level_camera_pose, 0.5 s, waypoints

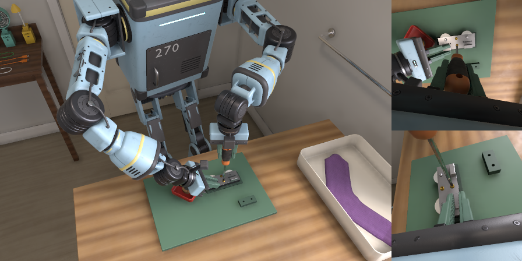R 57 896 617, 72 65 25, 33 0 -94, 10. L 90 756 631, 0 100 2, 100 0 -2, 31. Base. Camera 942, -1 72 70, 100 1 0
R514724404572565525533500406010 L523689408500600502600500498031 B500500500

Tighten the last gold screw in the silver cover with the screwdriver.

R514724404572565525533500406000 L523689408499600501548499588000
